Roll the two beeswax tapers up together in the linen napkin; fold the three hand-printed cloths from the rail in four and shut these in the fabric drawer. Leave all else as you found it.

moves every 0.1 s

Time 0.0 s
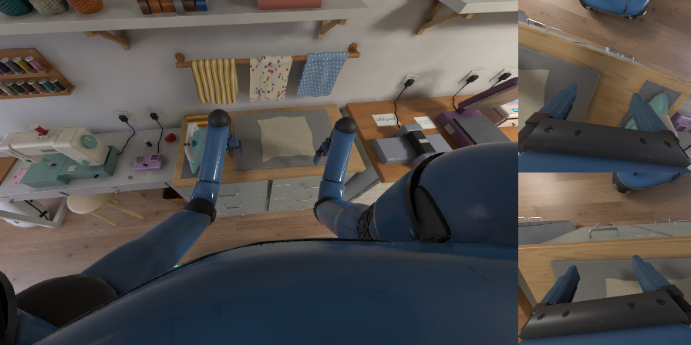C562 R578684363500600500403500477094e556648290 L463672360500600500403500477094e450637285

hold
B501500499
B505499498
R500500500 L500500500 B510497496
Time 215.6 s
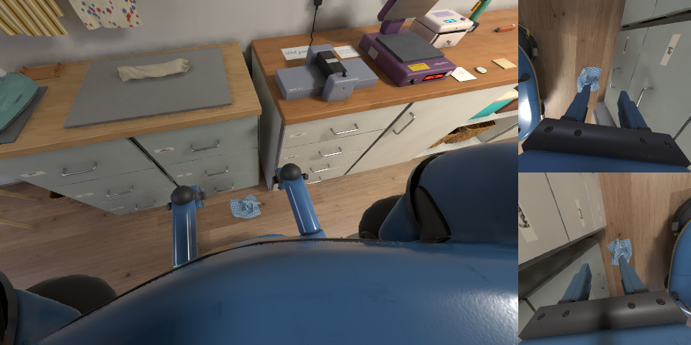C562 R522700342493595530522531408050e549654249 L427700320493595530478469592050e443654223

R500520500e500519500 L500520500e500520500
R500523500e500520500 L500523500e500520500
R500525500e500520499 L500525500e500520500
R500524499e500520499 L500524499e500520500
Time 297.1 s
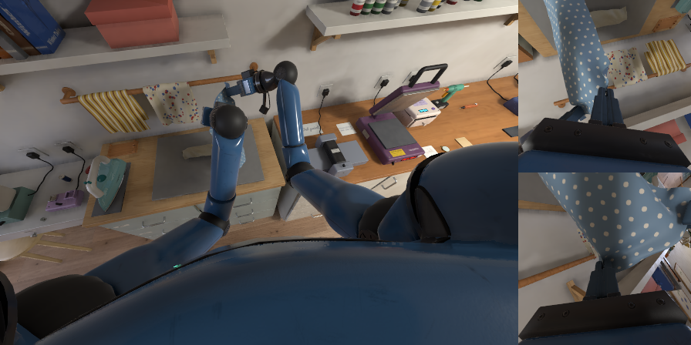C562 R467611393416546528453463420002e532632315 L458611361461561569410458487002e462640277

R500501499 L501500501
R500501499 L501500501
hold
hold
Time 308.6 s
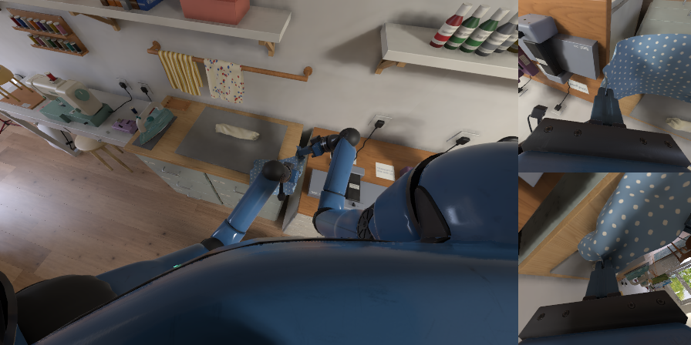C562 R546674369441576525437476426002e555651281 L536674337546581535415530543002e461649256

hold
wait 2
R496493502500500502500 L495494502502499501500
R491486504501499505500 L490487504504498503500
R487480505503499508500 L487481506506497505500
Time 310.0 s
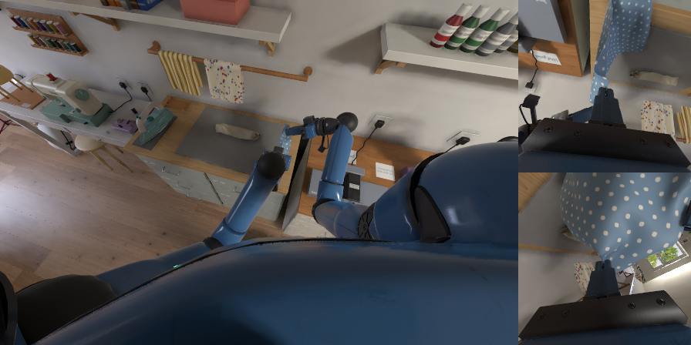C562 R525646377420552530449466421002e555649289 L516646346518575564404499528002e463649258

R479472509502499504500 L480474508504492508500
R479473509 L480474509503492509500
R480472509500500502500 L480473509503492509500
R480472508 L479472508503492509500
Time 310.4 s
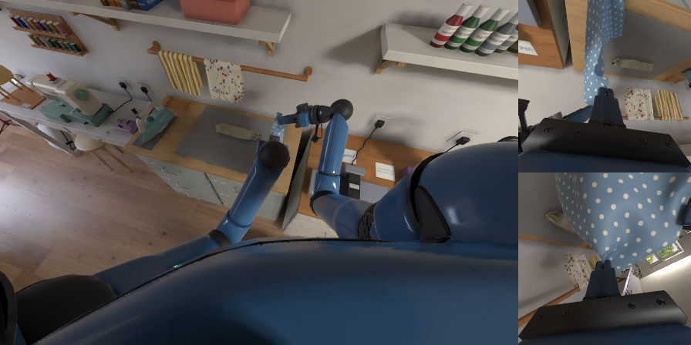C562 R517635381418549530450465420002e553646295 L508636349502573568402487517002e468645263

R479472508500500501500 L479472508502492509500
R479472509500500502500 L479473508502492509500
R479473509 L479474508503492509500
R478475509 L478476509503492508500
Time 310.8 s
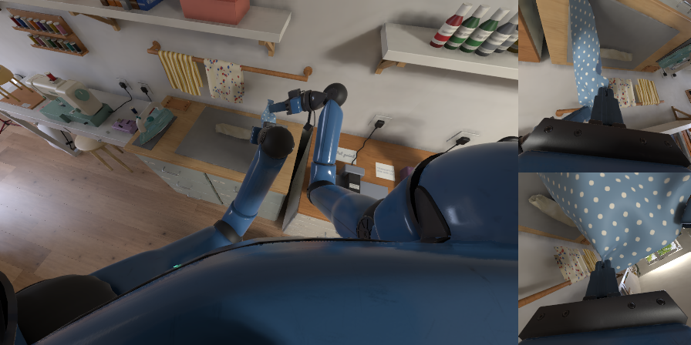C562 R507621385417548530451464420002e551642303 L497623353482569570404472503002e472641269

R478477509500500501500 L477478509502492507500
R477479509 L476481509502493507500
R475482509 L476483509502495506500
R473486509 L474486509502496505500
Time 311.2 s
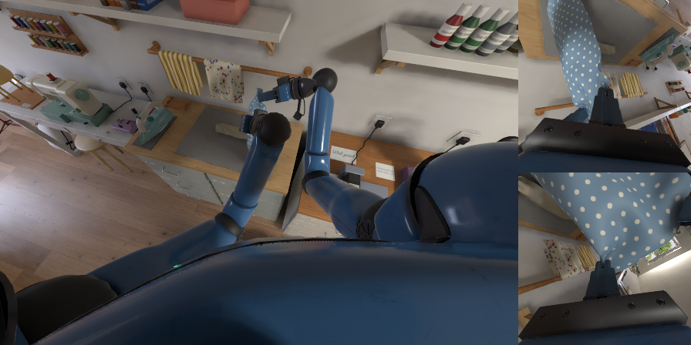C562 R497613389417547529452464420002e546637310 L488615357470565570407464495002e474638274

R472487510 L471488510502496504500
R470488511 L470491511501496504500
R469490511 L469492511501497504500
R469493511 L468495511501498503500
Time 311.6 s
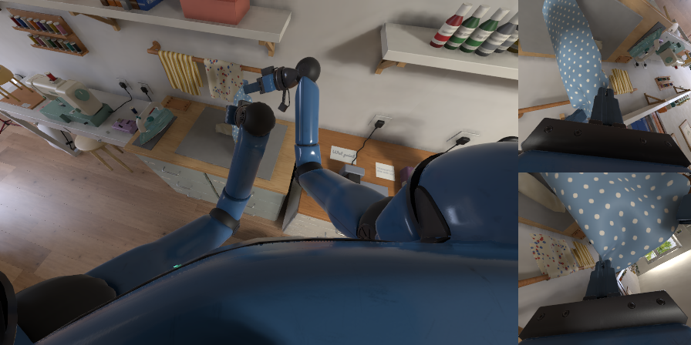C562 R484608394417547529452464420002e540632316 L475611362463562569410458489002e470637278

R469496510 L468497510
R468499510499501500500 L468499509
R469500509499501499500 L469501509
R472502508 L472502509
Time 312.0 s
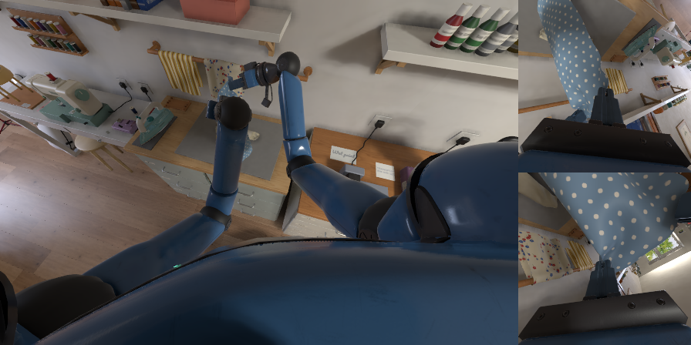C562 R470608398417548529451463421002e532628319 L460611367462561569410458488002e463638281

R476503508500500499500 L476503507
R483503505500500498500 L482503505
R489502503 L488502503
R495501501 L494501501500499500500
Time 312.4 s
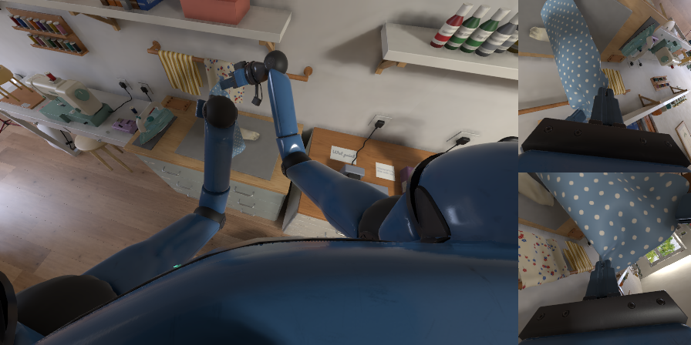C562 R461609401418550529450464421002e528626321 L451612369462561569410458488002e458638281

hold
R500499500
R500500500
hold
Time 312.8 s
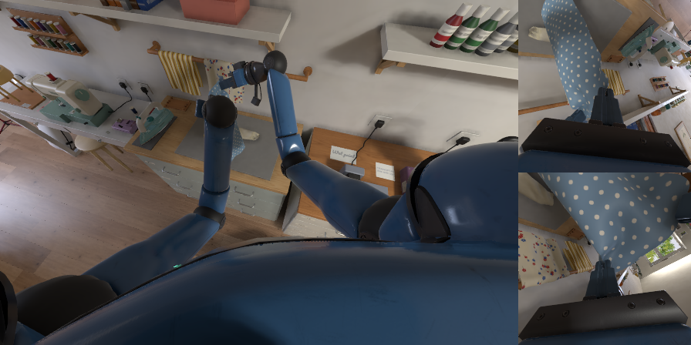C562 R461609401418550529450465421002e527625321 L451612370461561569410458487002e458638281

hold
hold
hold
hold
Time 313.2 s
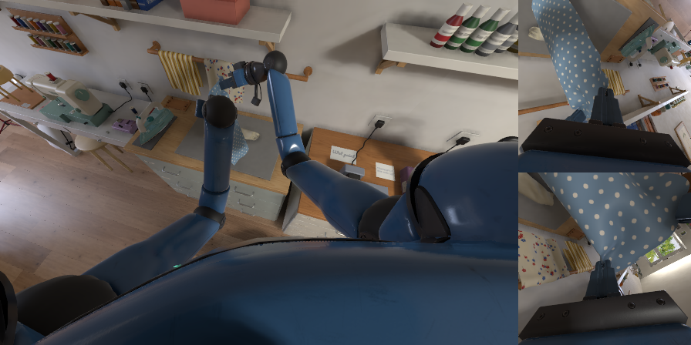C562 R461609401418550529450465421002e528625321 L451612370461562569410458487002e458638281

hold
hold
hold
hold
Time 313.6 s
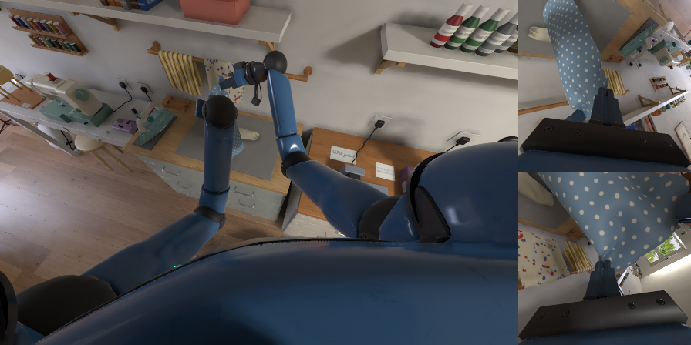C562 R461609401418550529450464421002e528625321 L451612370461562569410458487002e458638281

hold
hold
hold
hold
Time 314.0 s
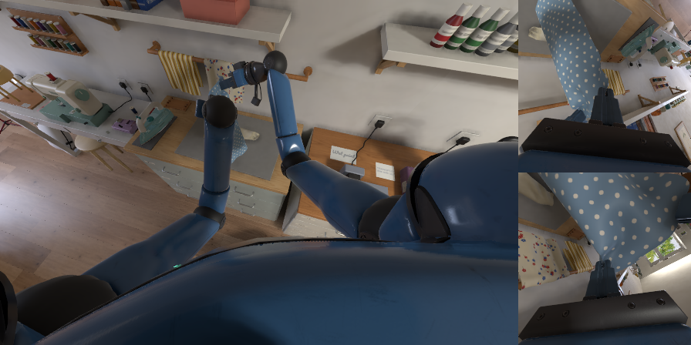C562 R461609401418550529450464421002e528625321 L451612370461562569410458487002e458638281

hold
hold
hold
hold
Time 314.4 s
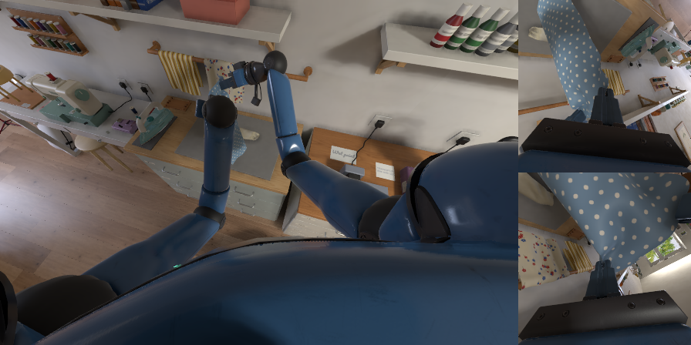C562 R461609401418550529450464421002e528625321 L451612370461562569410458487002e458638281

hold
hold
hold
hold
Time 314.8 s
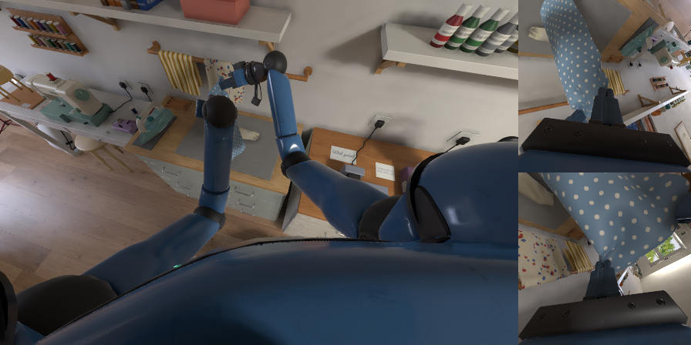C562 R461609401418550529450465421002e528625321 L451612370461562569410458487002e458638281

hold
hold
hold
hold
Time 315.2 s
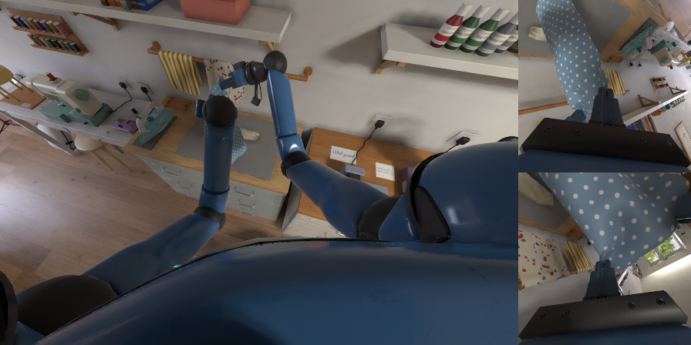C562 R461609401418550529450465421002e528625321 L451612370461562569410458487002e458638281

hold
hold
hold
hold
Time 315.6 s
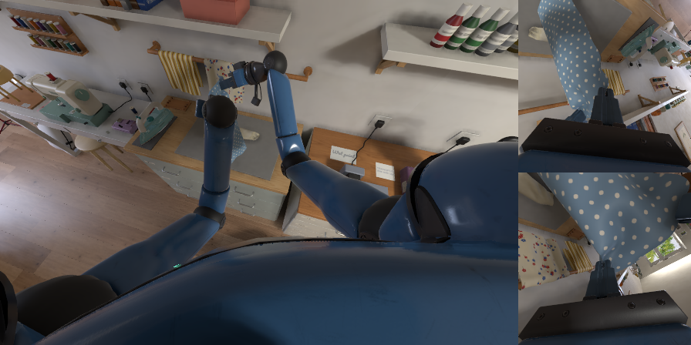C562 R461609401418550529450465421002e528625321 L451612370461562569410458487002e458638281

hold
hold
hold
hold
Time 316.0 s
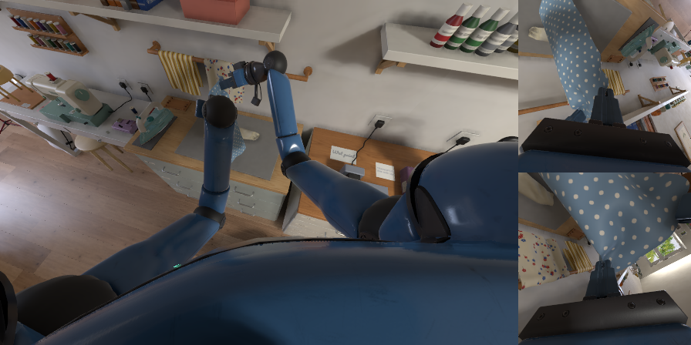C562 R461609401418550529450465421002e528625321 L451612370461562569410458487002e458638281

hold
hold
hold
hold
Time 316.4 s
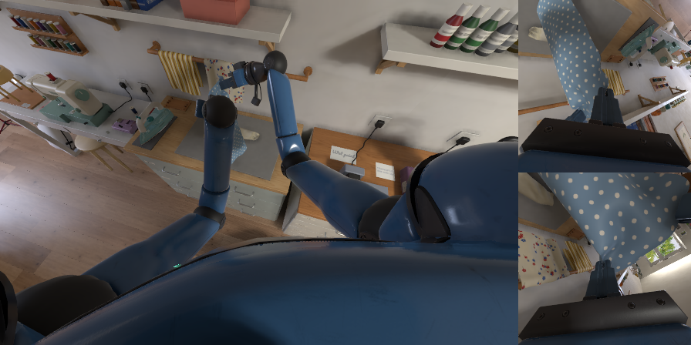C562 R461609401418550529450465421002e528625321 L451612370461562569410458487002e458638281

hold
hold
hold
hold
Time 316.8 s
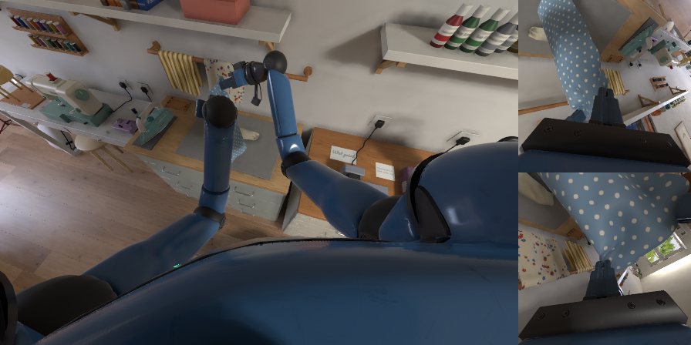C562 R461609401418550529450464421002e528625321 L451612370461562569410458487002e458638281

hold
hold
hold
hold
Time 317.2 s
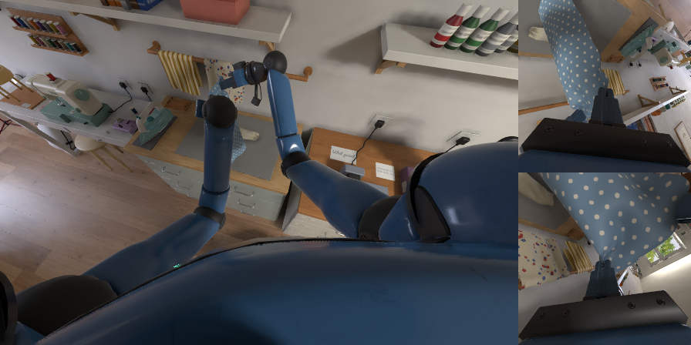C562 R461609401418550529450465421002e528625321 L451612370461562569410458487002e458638281

hold
hold
R497504496 L497502496501500501500
R494509493 L494504493
R494512492501500500500 L495506491
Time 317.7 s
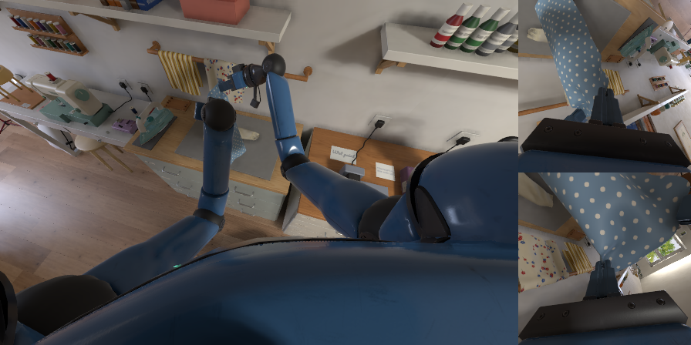C562 R459612400418550529450464421002e527627319 L450613368461561569411457487002e457640279

R498512491 L498507491
R509512489 L508508490
R519509489501500501500 L519507489
R524507490501499502500 L524506489
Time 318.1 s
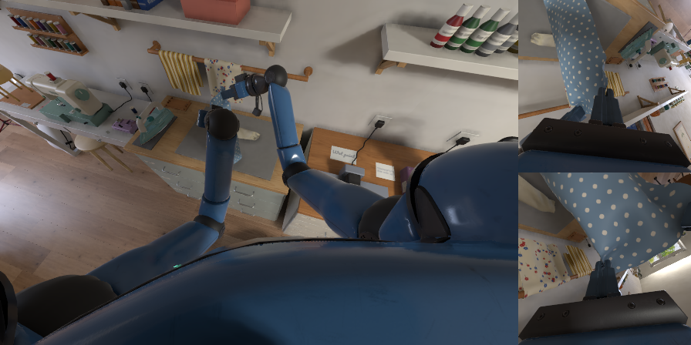C562 R463617395418549530450466421002e530632314 L454617364461561569411457487002e459642275

R524506491501499503500 L524505491501500499500
R523505492501500503500 L523505492501501498500
R522504492502500502500 L522505492501502497500
R521505492502499502500 L521505492501502497500
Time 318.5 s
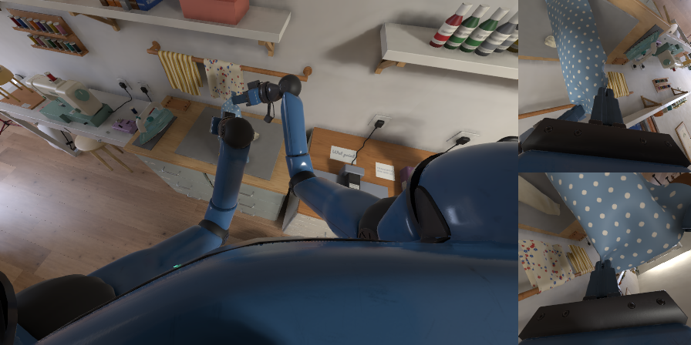C562 R473619391416545531452466420002e535638309 L463619360464561571409460488002e461644271

R521506493501499502500 L522506492501502497500
R522507493501500502500 L522507493501503497500
R522509493501500502500 L522508493502503497500
R522510493502499501500 L522510493502502497500
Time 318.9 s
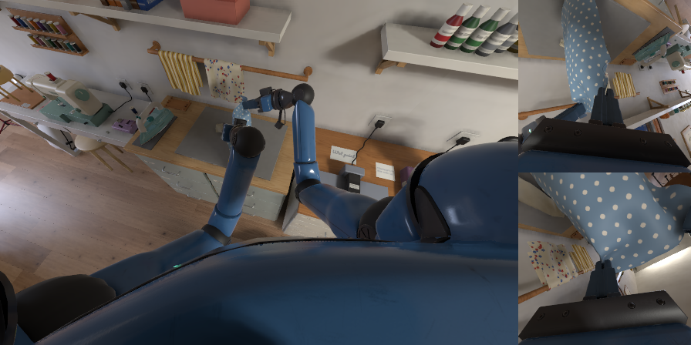C562 R483622388415542531453466419002e541642303 L473623357469561573407464491002e463645267

R521510493 L521511493501503497500
R520512493500500501500 L520511493500503497500
R519512493 L519512493499503497500
R519513494500500500500 L519514493499504496500
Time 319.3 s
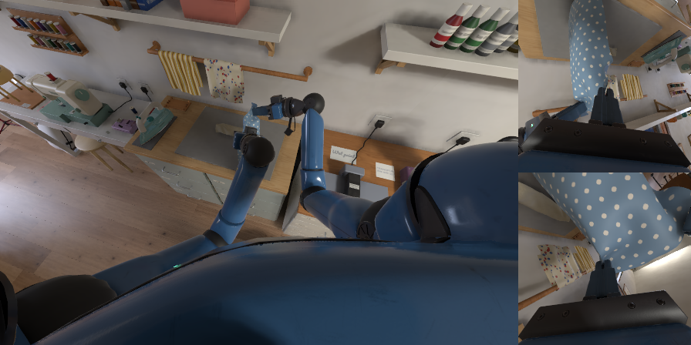C562 R492628385414540531454466418002e545645298 L483628354475562575405468494002e464647263

R518515494 L519515494499505495500
R518516494500500499500 L518516494498506495500
R517517494500500498500 L517516494497506495500
R517517494500500498500 L517517494497506495500
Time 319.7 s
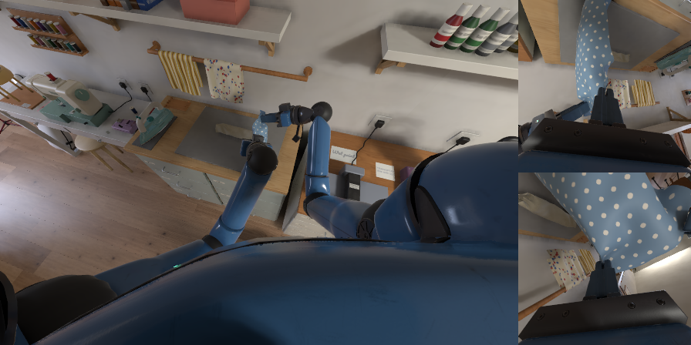C562 R500635383415542532453467418002e548647293 L491635351486565574403475503002e462648259

R517518495499500498500 L517518494498506494500
R517518495499500498500 L517518494497506494500
R517518494499501497500 L517518495497506495500
R517518494498501497500 L517518495497506495500
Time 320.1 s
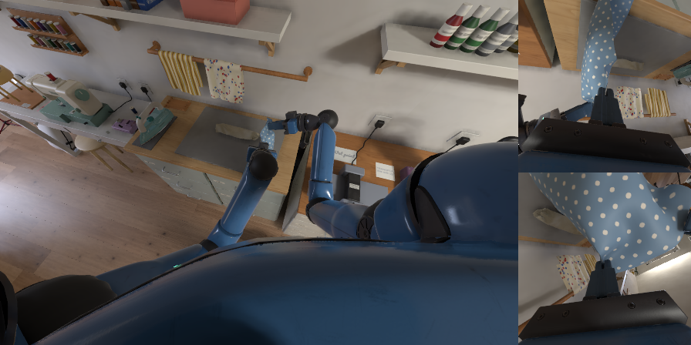C562 R508643380417545532452468419002e550649289 L499643349498569572402484513002e460650256

R517518495497500496500 L517518494496507494500
R517519494497500495500 L517519494495506494500
R517519494497501495500 L516519495495506495500
R516519495497501495500 L516519495495506495500
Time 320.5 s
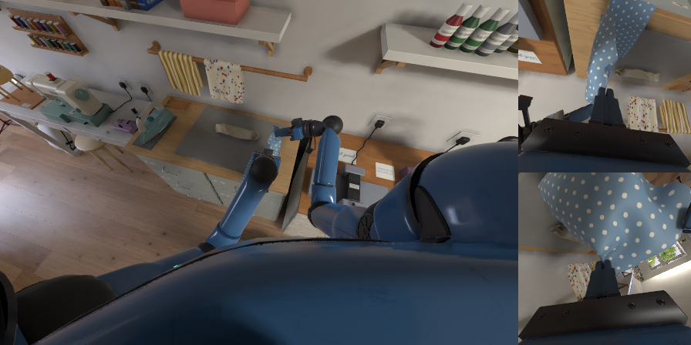C562 R515650378419551530449467420002e551650286 L505651347509573568403492521002e459651254

R516519495497500494500 L516519494495506495500
R517519494497501494500 L517519494495506495500
R517519494497501495500 L517519494495506494500
R517519494498500495500 L516519494494505494500
